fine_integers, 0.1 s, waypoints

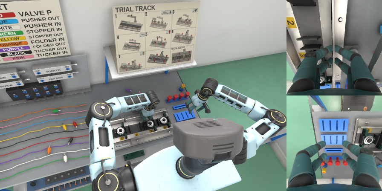R 376 -331 148, -1 0 -100, -1 100 0, 39, tips 18 -28 131, 19 27 131, -19 28 131, -19 -28 131. L 441 -68 52, 7 -3 -100, 100 -1 7, 0, tips 19 5 130, 19 -8 130, -19 -8 130, -19 5 130. Base. Camera -2 256 1107, 46 -29 -84, -30 -94 15
37568,-33123,14805,130,-31358,76,3924,1842,-2804,13114,1857,2740,13080,-1857,2790,13106,-1857,-2756,13108,44128,-6771,5201,21868,21605,448,0,1863,480,12980,1857,-844,13016,-1857,-797,13027,-1857,530,12996,0,0,0

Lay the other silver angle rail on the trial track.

37541,-33084,14763,129,-31357,84,3870,1843,-2771,13065,1857,2772,13085,-1857,2766,13113,-1857,-2789,13114,44129,-6758,4304,21851,21585,441,0,1863,-1822,11573,1857,2913,10077,-1857,2922,10092,-1857,-2961,10107,1,11,2
